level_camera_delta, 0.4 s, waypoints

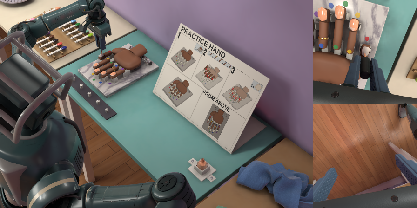R -110 1095 304, 0 100 0, -41 0 91, 110. L -262 1155 1472, -1 100 1, -64 -1 77, 18. Base. Camera 2045, -2 72 70, 100 3 0

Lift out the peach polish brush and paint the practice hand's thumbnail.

R500500500 L503502503500500500490 B500500500
